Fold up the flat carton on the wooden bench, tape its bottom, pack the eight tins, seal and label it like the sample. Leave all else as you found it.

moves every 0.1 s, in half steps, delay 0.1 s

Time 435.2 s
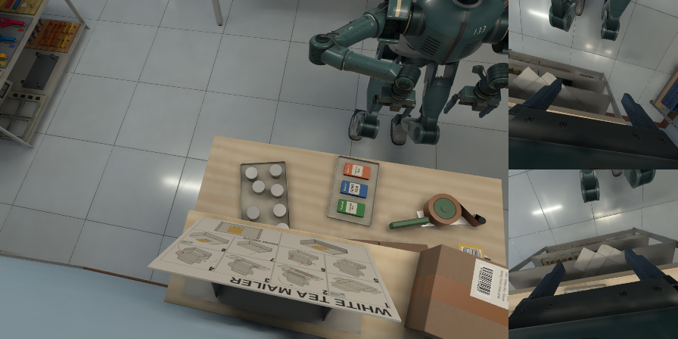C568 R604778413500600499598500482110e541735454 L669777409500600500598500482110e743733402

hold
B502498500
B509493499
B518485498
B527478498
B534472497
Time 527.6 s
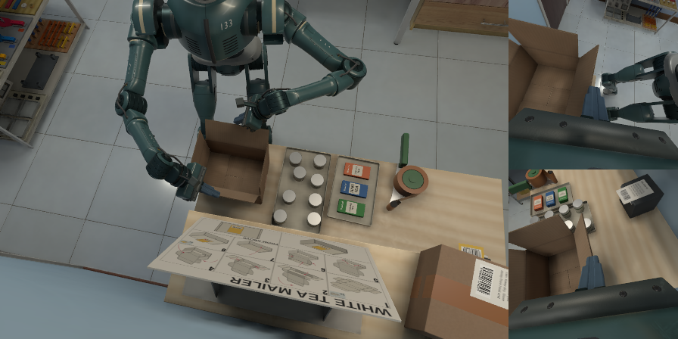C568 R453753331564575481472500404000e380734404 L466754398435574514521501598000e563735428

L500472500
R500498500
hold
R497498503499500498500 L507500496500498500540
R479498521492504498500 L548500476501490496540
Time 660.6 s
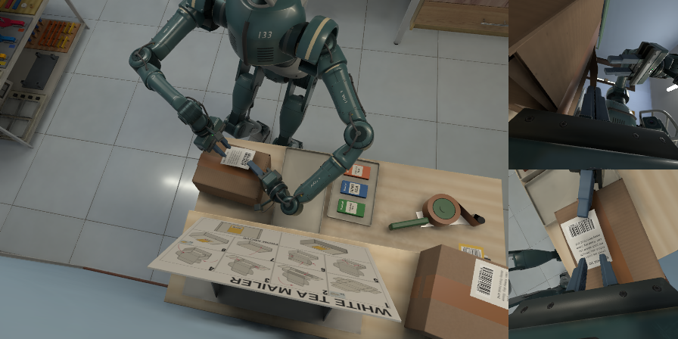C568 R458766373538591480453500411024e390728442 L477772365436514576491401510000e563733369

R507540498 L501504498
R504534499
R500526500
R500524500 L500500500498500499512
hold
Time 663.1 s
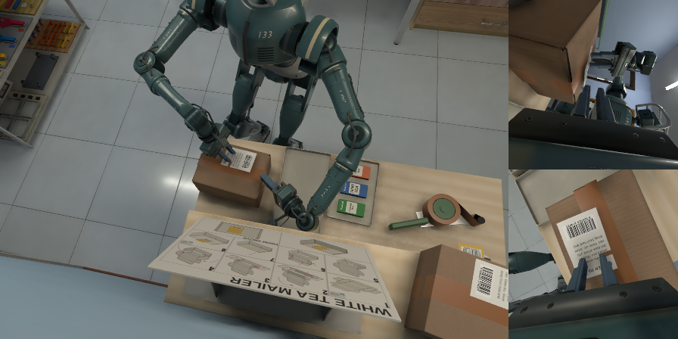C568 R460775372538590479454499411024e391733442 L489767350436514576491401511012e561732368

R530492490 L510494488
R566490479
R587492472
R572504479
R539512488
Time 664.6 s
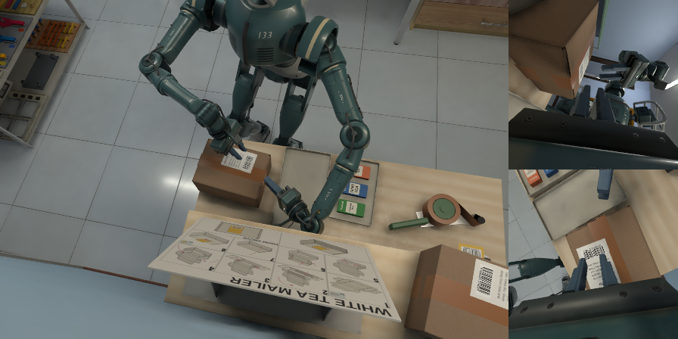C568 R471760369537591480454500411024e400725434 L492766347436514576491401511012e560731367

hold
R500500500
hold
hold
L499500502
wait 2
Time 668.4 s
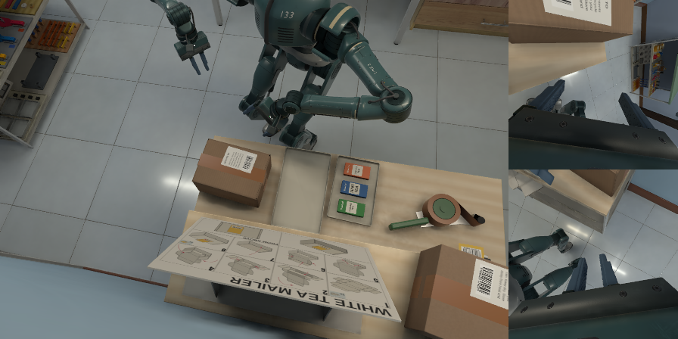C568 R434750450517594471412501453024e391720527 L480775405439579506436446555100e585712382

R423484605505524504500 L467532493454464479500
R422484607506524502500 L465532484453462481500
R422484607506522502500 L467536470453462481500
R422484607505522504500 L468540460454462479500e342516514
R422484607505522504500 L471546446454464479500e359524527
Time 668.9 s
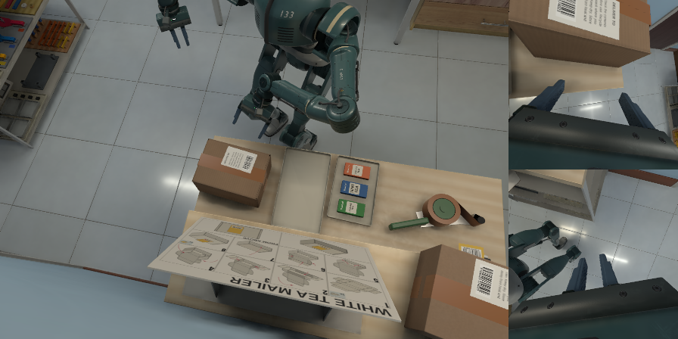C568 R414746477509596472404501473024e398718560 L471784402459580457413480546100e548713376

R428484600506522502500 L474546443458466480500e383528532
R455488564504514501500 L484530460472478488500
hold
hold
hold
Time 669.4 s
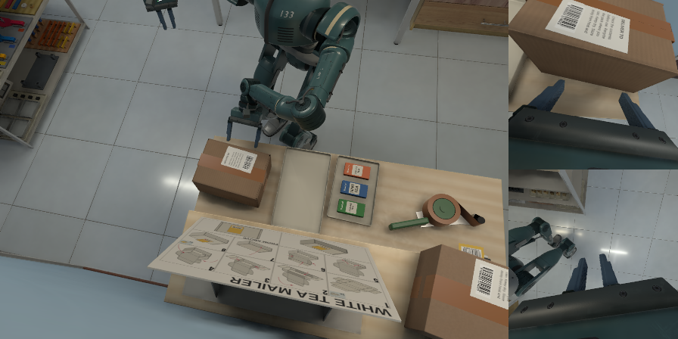C568 R402743494504597474401500485024e409717578 L467791393479570432405500530100e524718382

L500500500
hold
L501500498
R501500498
L501500498
hold
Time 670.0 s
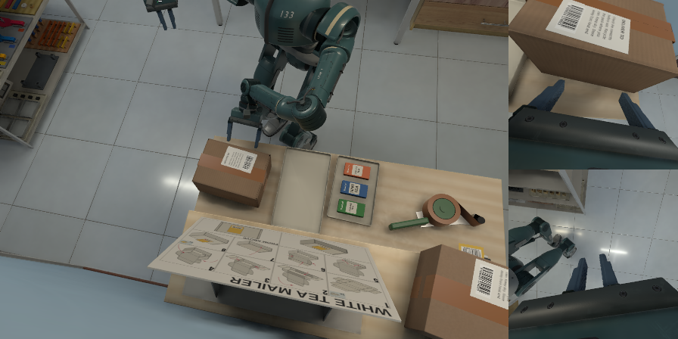C568 R402743493504597474401500485024e408717578 L467791393479570432405500530100e525718381

hold
hold
L494510484
L488516470
L487518463
L489512464
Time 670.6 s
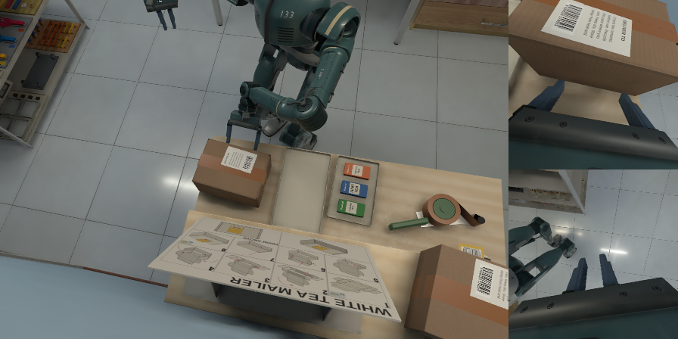C568 R402743493504597474401500485024e408717578 L466793390479570432405500530100e526718381

L491506458
L489502449
L488500439e519488493
Re500500500 L488500432
L488498430
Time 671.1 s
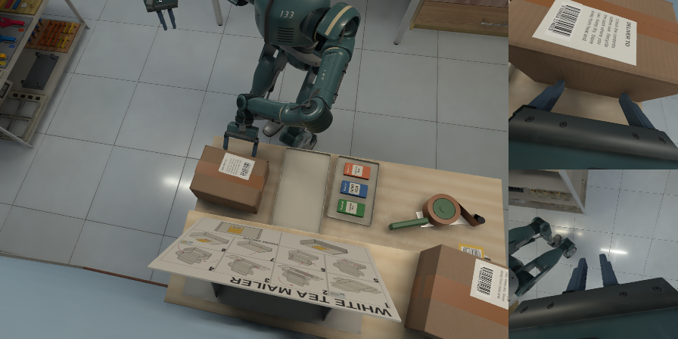C568 R402743493504597474401500485024e408716578 L463795378479571432405500530100e530718380

L488500430502500501500
L486494430e518490495
L488498430e511494497
L488500430e504496499
L488500430
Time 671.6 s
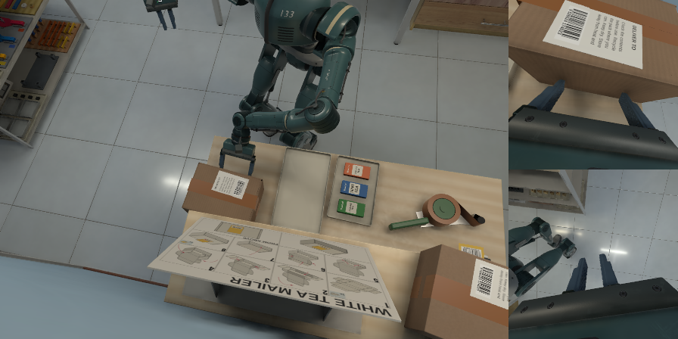C568 R402743493504597474401500485024e408716578 L460794360479571433405500531100e534717378

L488498430
L490498431499500502500
L488500430
L488500430
L488498432e489506503
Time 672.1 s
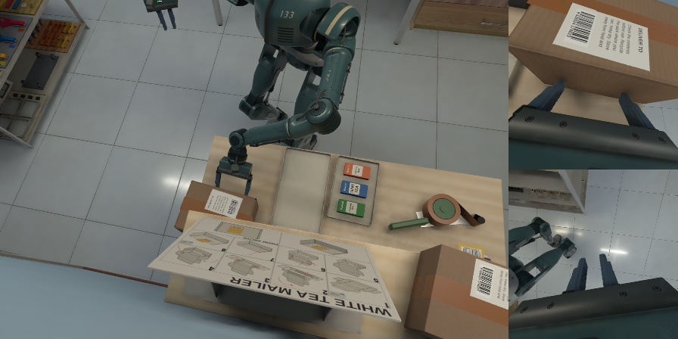C568 R402743493504597474401500485024e408717578 L458795342478571433405500531100e535718378

L488498432e484504504
L488498432500502500500e482508505
L488500430e479512507
L486498430499500502500
L486496430
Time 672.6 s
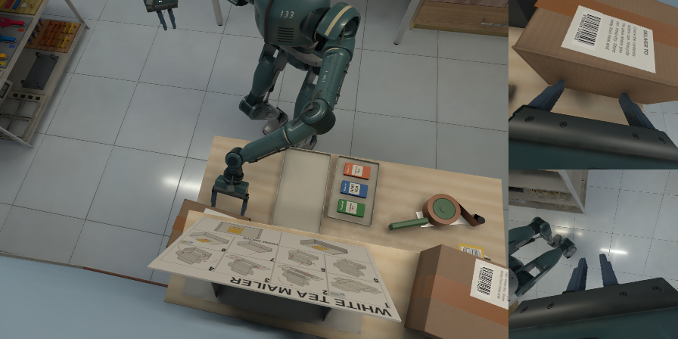C568 R402743493504597474401500485024e408717578 L455795324478571433405501531100e531720379

L488498432
L488498432
L486498438498502501500
L489496443
L493494457
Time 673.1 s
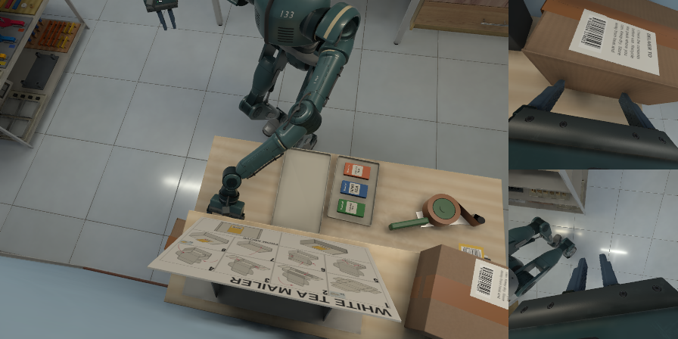C568 R402743493504597474401500485024e408717578 L452795307478571433405500531100e521728383

L502492486
L510492517
L521488543500498500500
L525486559
L519486549
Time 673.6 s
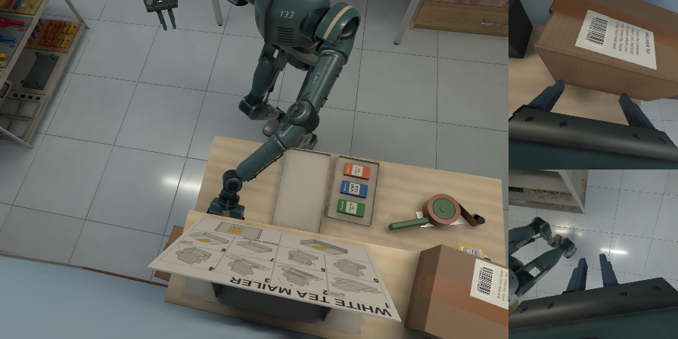C568 R402743493504597474401500485024e408717578 L453793306478571433405500532100e523726383

L509494526
hold
hold
hold
B502498504
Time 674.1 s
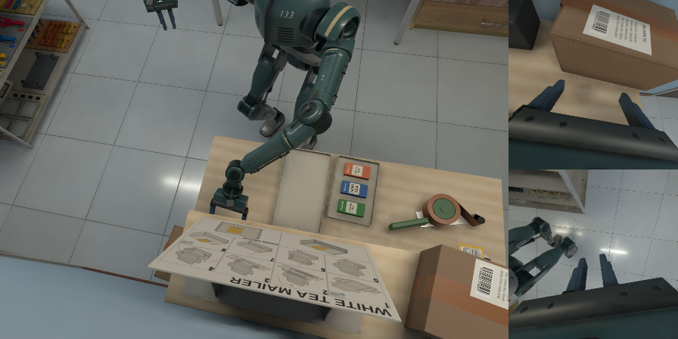C568 R402743493504597474401500485024e408717578 L455791312478570433405500531100e529721380

B505494512
R498500499 L500500500 B509488525
B513483538
B517478550
B521473560
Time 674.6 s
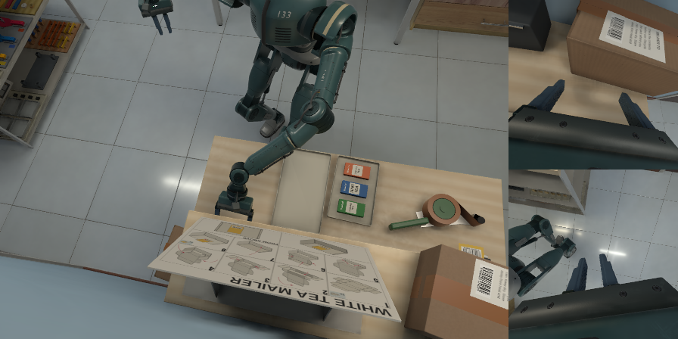C568 R397743486505597475402500479024e398717571 L462791309482570431403500525100e531721381

B524469568
B526467574
B528465578
B529465580
B529465579
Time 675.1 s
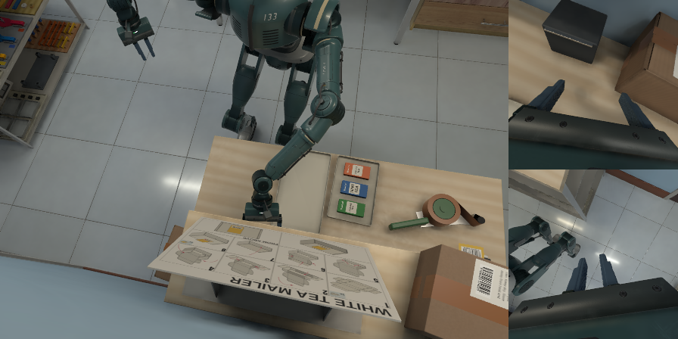C568 R384743457512597477411500455024e365717539 L490791301499570429400500501100e540721387

B528466577
B526468572
B523471566
B520475557
B516479546
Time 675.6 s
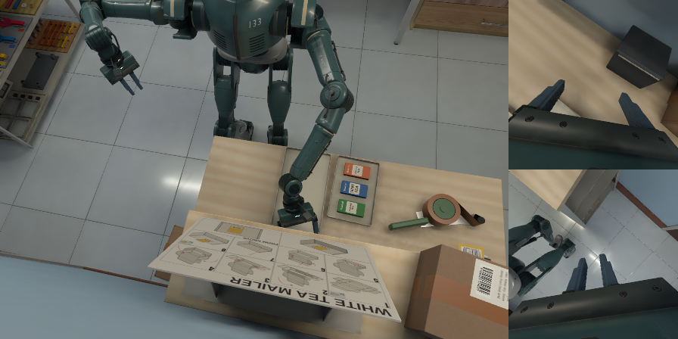C568 R379743421517597481426500433024e338717495 L522791299518571431403500474100e548721396

B512484534
B507490522
hold
hold
hold
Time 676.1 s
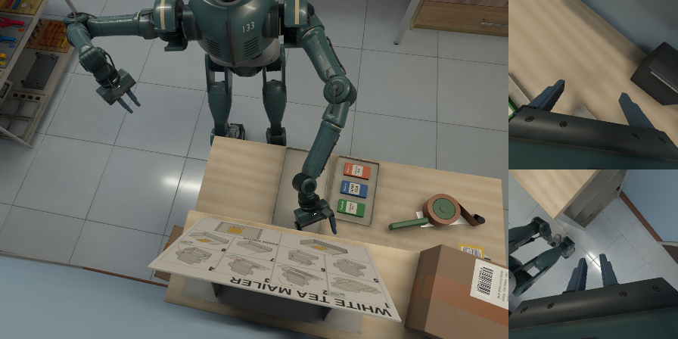C568 R379743406519597483434500425024e330717475 L536791301526571434407500464100e550721400

hold
hold
R503520451493508496540
R505540400484518491540
R507554373482522491540
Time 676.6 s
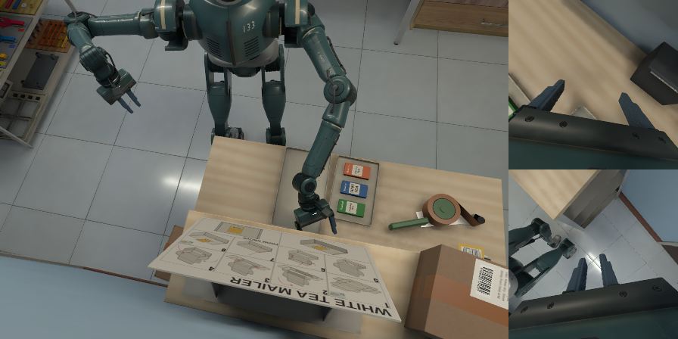C568 R380744404520596480432499427027e331717475 L536791301526570434407500464100e550721400

R507552373480522490540
R508552376480522490540
R506550375478522490540
R507552373478522490537
R507550373478524490500e520522437
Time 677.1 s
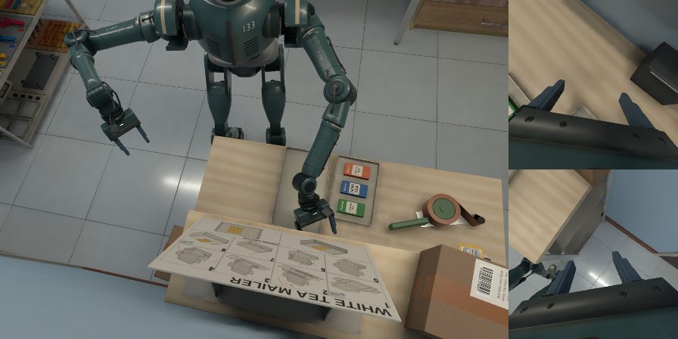C568 R381757372523589461419495441072e333722458 L536791301526570434407500464100e550721400

R506550375480524490500
R504548374479522492500
R504552374480522490500
R504550374478524490500
R504550376478524490500
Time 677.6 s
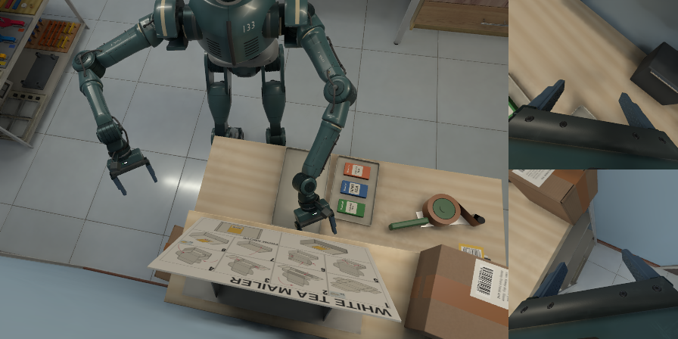C568 R383770340521579442409494459100e340729440 L536791301526570434407500464100e550721400

R504550374477522492500
R504550374478522490500
R503548378480522490500
R503542393482520491500
R504538405483518493500
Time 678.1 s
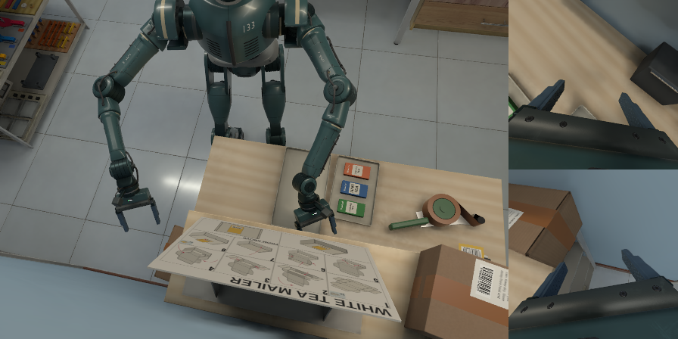C568 R384783308515565426402497478100e357739422 L536791301526570434407500464100e550721400

R501534421485516494500
R501520452
hold
R499498498
hold
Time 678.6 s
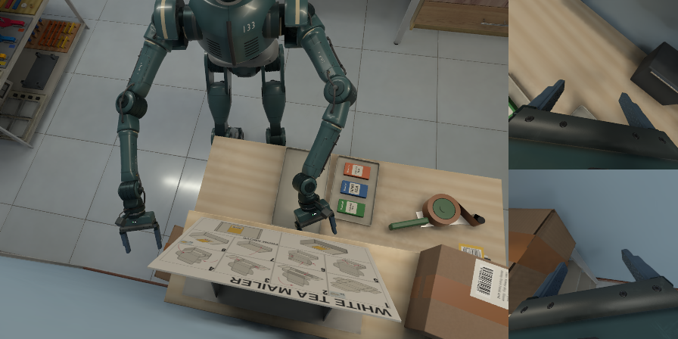C568 R385789292510558419401500488100e375744411 L536791301526571434407500464100e550721400

hold
hold
hold
R499502502
hold
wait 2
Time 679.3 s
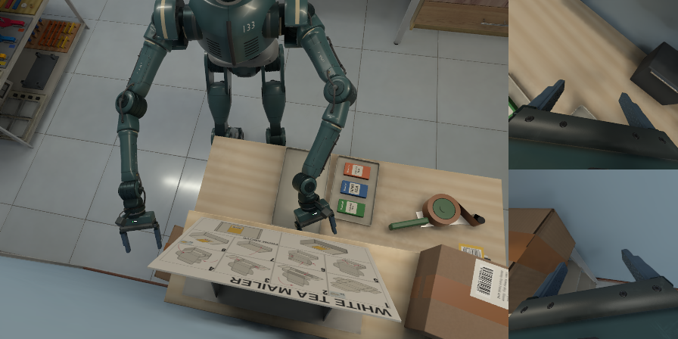C568 R385789292510558419401500488100e374744411 L536791301526570434407500464100e550721400

R516500496
R531502492
R543502489
R539504488
R534502489
R532500490
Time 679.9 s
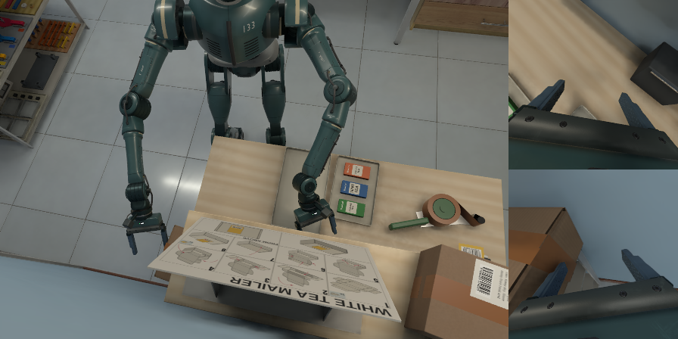C568 R392789290510558419401500488100e379744409 L536791301526570434407500464100e550721400

R536502489
R534502489
R534502489
R530502490
R522500494
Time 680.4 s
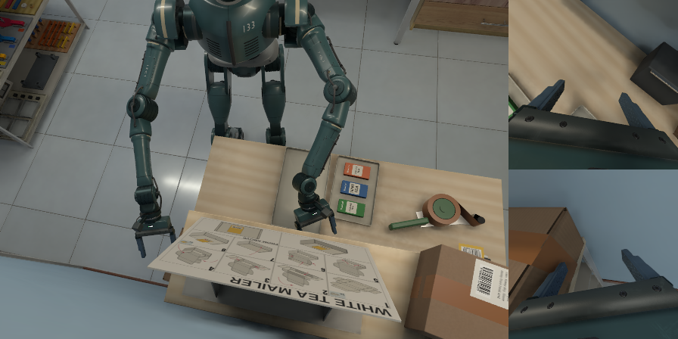C568 R399789288510557419401500488100e386743406 L536791301526570434407500464100e550721400

R509498498
R479490507
R456484515
R459486513
hold
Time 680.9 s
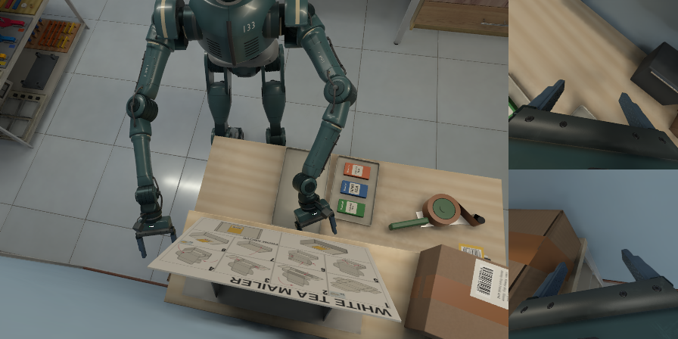C568 R398788288510557419401500488100e383742407 L536791301526571434407500464100e550721400

hold
hold
hold
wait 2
R498500499
hold
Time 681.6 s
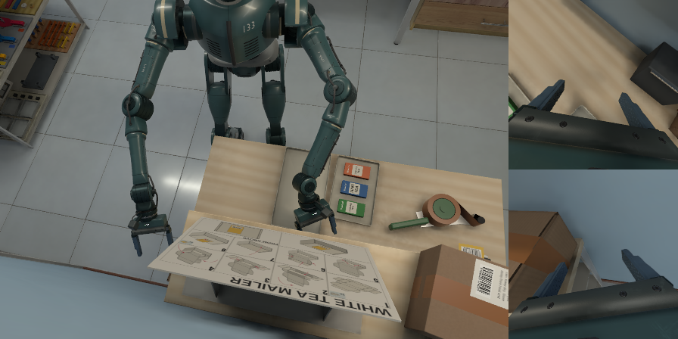C568 R396787289510557419401500488100e381742408 L536791301526570434407500464100e550721400

hold
hold
L472502540518512501495
L444502580535526501500
L432498603543534504495
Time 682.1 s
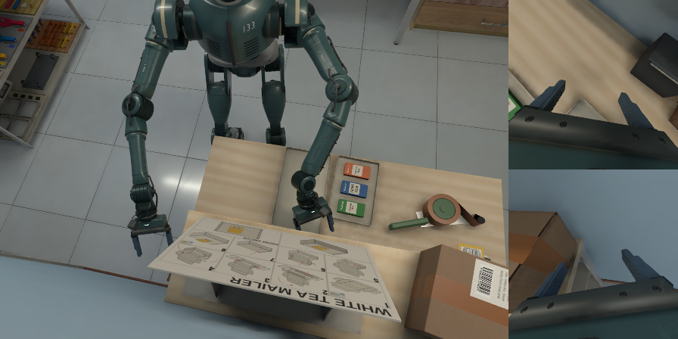C568 R396787289510558419401500488100e381742408 L532791306522576439405502469095e551720401

L431500605545534502495
L432500603547532503495
L432498603547532503495e503480503
L433498606547534503495e499482502
L432496608547534503495e492486498
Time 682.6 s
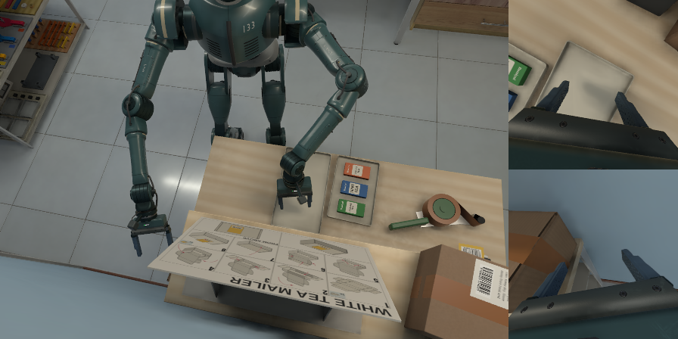C568 R396787289510557419401500488100e381742408 L515790333506595468400506499083e557713404

L432496608547532503495
L436496601543530504495
L459496565529520502495
L484498527512510501495
L499500504504502501495
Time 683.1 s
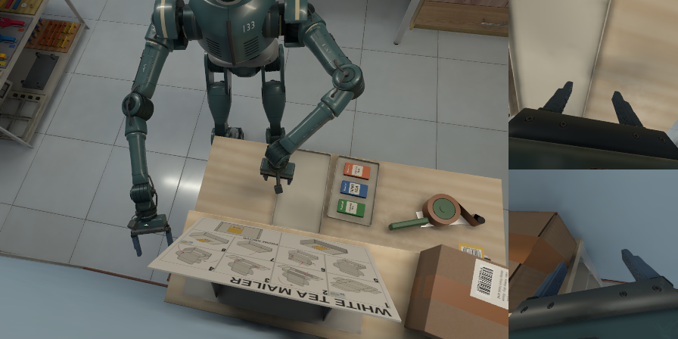C568 R396787289510557419401500488100e381742408 L501789354500600499403501523070e555711403

L502502501502500501495
L501500498500500500495
L501500498500500500495
L500500500500500500495
L500500500500500500495
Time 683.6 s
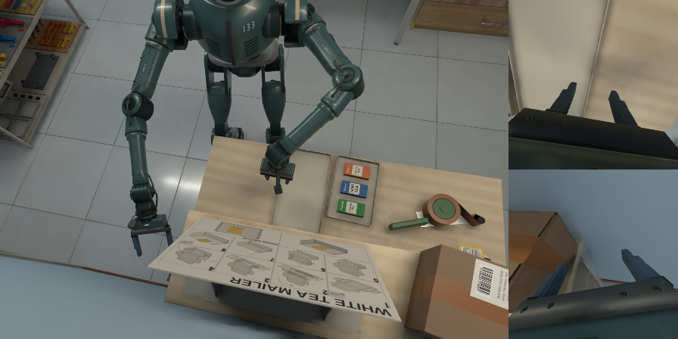C568 R396787289510557419401500488100e381742408 L501789354500600500403500524058e554712403

L500500500500500500495
L500500500500500500495
L500500500500500500495
L500500500500500500495
L500500500500500500495
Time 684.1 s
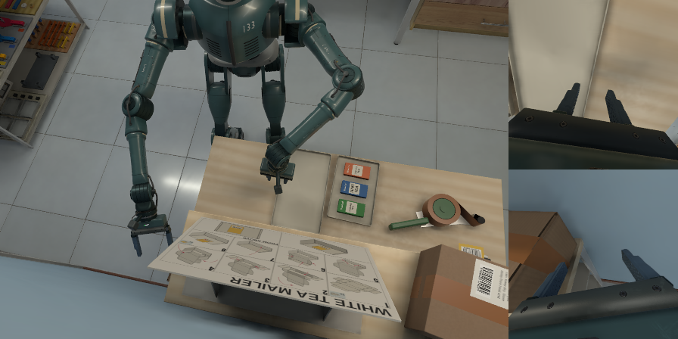C568 R396787289510557419401500488100e381742408 L501789355500600500403500524045e554712403

L500500500500500500495
L500500500500500500495
L500500500500500500495
L500500500500500500495
L500500500500500500495
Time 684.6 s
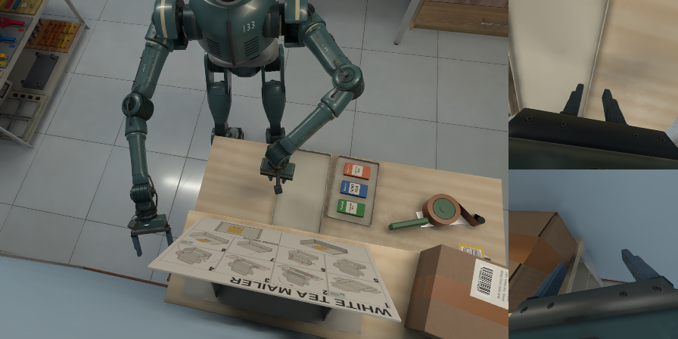C568 R396787289510557419401500488100e381742408 L501789355500600500403500524033e554712403

L500500500500500500495
L500500500500500500495
L500500500500500500495
L500500500500500500495
L502506501500498500494
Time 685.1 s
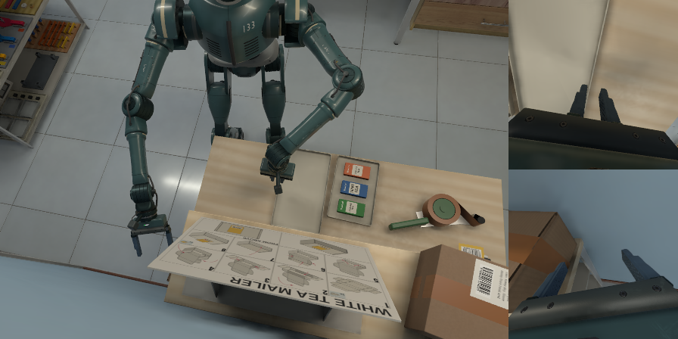C568 R396787289510557419401500488100e381742408 L501789355500600500403500524020e554712403

L506536500500496500500
L512564501500496500500
L510562501
L504540499
L500528500
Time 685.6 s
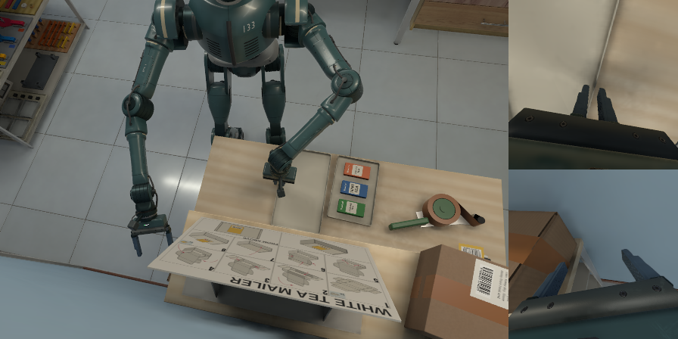C568 R396787289510558419401500488100e381742408 L503800355500600500402500522017e554717402

L500524500
L500516500
hold
hold
L500500500500498500483
hold
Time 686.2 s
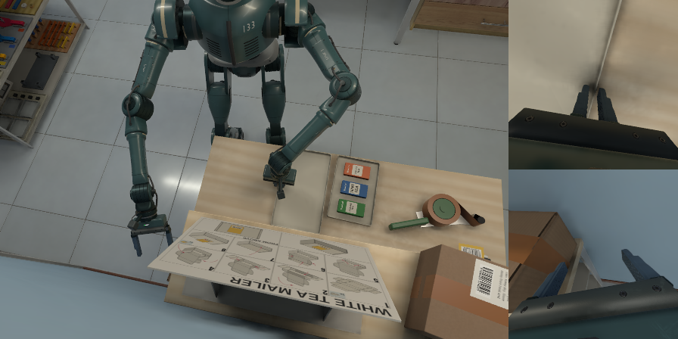C568 R396787289510557419401500488100e381742408 L503804355500600500402500522017e554719402

L500500500500500500500
hold
hold
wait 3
L499498502
hold
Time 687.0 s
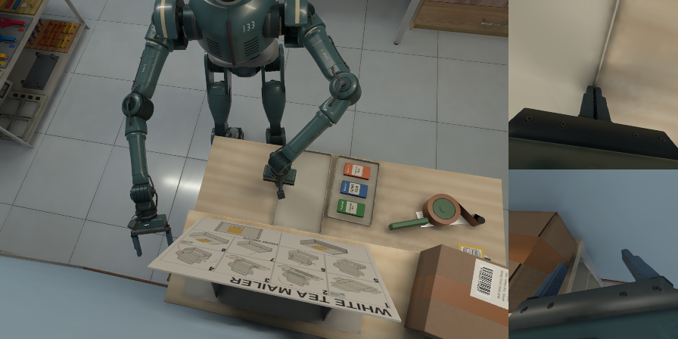C568 R396787289510557419401500488100e381742408 L503804355500600500402500522002e554719402

hold
hold
L481500493500496500500
L463498483500492500500
L452498478500490500500
L452498478500492500500
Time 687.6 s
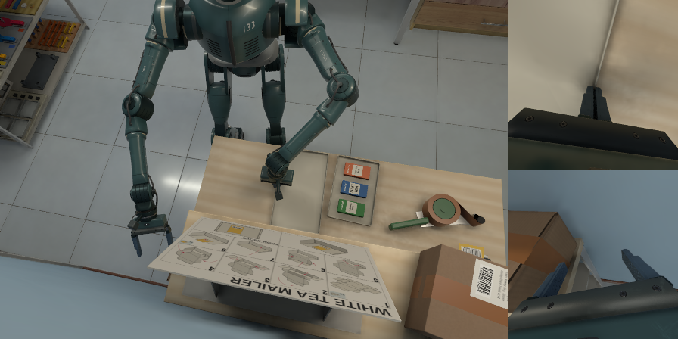C568 R396787289510557419401500488100e381742408 L499804354500600500402500519002e550720400

L452500478500492500500
L452498478498492499500
L454498479498490499500
L454498479498490499500
L454498479500490500500
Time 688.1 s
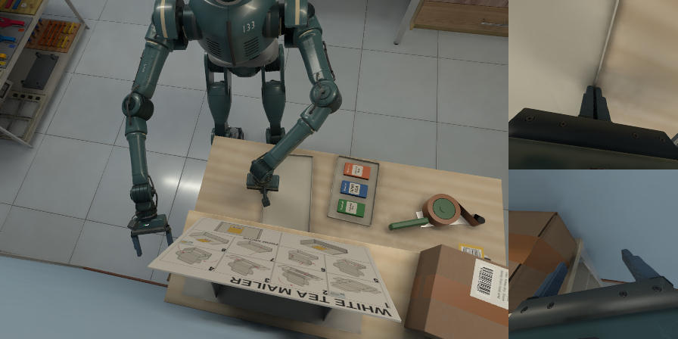C568 R396787289510558419401500488100e381742408 L487804348500600500401500511003e538722397

L452498478500492500500
L452498478500492500500
L452498478500492500500
L455498477498490499500
L456498479498492499500
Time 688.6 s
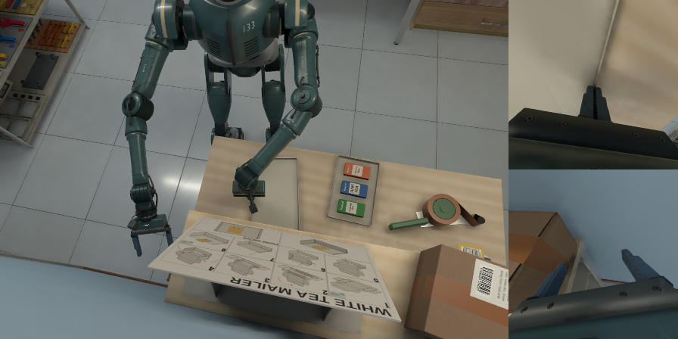C568 R396787289510558419401500488100e381742408 L475804342500600501400500502003e522726396

L469498485498494499500
L483498493500498500514
L497498497500498500500
hold
hold
